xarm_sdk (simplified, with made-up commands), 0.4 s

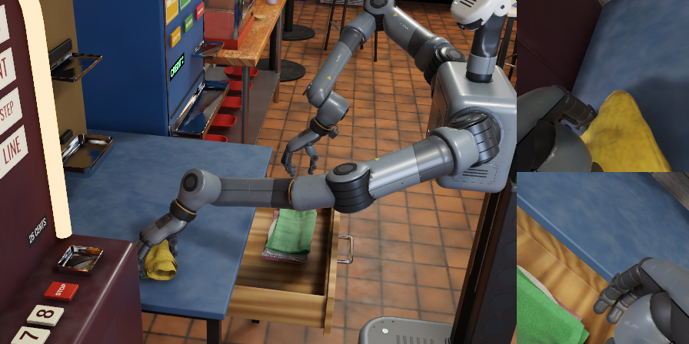R 467 -157 808, -12 -1 -99, 99 4 -12, 38, tips 17 19 123, 26 74 125, 6 74 124, -15 74 121. L 776 321 783, -1 1 -100, -84 -55 0, 67, tips 17 -10 126, 27 -90 128, 6 -97 125, -17 -96 121. Base. Camera 403 1497 1705, 10 -87 -48, -99 -14 3
right.set_servo_cartesian([467.2, -157.2, 807.8, -173.3, 0.1, 92.5])
right.set_gripper_position(338)
right.move_thumb(17.0, 19.2, 123.4)
right.move_index(26.0, 74.0, 124.9)
right.move_middle(5.6, 73.8, 124.2)
right.move_ring(-15.0, 73.8, 120.8)
left.set_servo_cartesian([776.1, 321.1, 783.4, -179.9, 0.8, -56.7])
left.set_gripper_position(589)
left.move_thumb(16.9, -10.5, 125.6)
left.move_index(27.4, -89.6, 127.7)
left.move_middle(5.6, -97.4, 125.2)
left.move_ring(-17.0, -95.9, 120.9)
base.move(0.0, 0.0, 0.0)

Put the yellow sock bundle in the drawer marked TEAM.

right.set_gripper_position(337)
right.move_thumb(16.9, 18.9, 123.5)
right.move_index(26.1, 74.6, 125.2)
right.move_ring(-14.9, 73.7, 121.1)
left.set_servo_cartesian([776.3, 321.2, 784.0, -179.8, 0.8, -56.7])
left.set_gripper_position(695)
left.move_thumb(16.8, -0.4, 124.1)
left.move_index(28.4, -96.3, 125.7)
left.move_middle(5.6, -98.8, 124.4)
left.move_ring(-17.0, -94.2, 120.9)
